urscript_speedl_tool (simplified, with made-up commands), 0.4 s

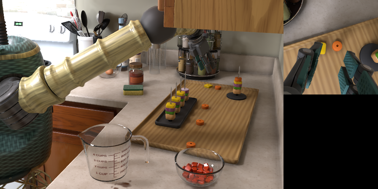R 311 445 1556, 42 87 25, 52 0 -86, 40. Base. Camera 1490, 0 36 93, 100 0 0

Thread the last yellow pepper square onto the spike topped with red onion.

speedl(in_tool([0.046, -0.060, 0.140, 0.20, 0.00, -0.37]), a=5)
rq_move(163)
set_base([0.000, 0.000, 0.000])
